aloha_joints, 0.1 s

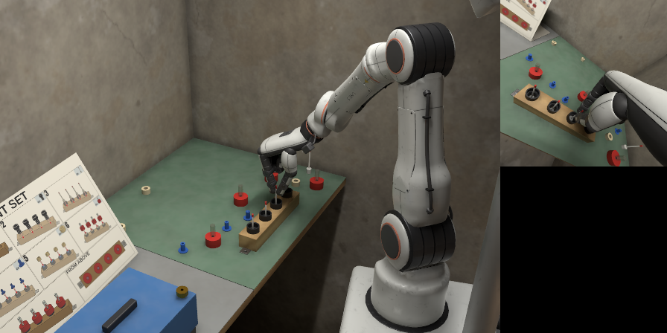R joints 57 6 127 53 35 -103, 428 -351 99, 5 -1 -100, 97 -24 5, 0, tips 22 52 177, 24 71 178, 9 64 89, -14 61 80, -31 59 72. Torso joints 568. Base. Camera 115 1012 959, 24 -84 -49, -96 -27 -1
[0.993, 0.110, 2.219, 0.930, 0.607, -1.803, 0.00, 0.022, 0.052, 0.177, 0.024, 0.071, 0.178, 0.009, 0.064, 0.089, -0.014, 0.061, 0.080, -0.031, 0.059, 0.072, 0.568, 0.000, 0.000, 0.000]

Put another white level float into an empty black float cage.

[0.995, 0.119, 2.224, 0.956, 0.600, -1.830, 0.00, 0.024, 0.064, 0.173, 0.025, 0.068, 0.177, 0.009, 0.064, 0.089, -0.015, 0.061, 0.079, -0.030, 0.059, 0.073, 0.568, 0.000, 0.000, 0.000]
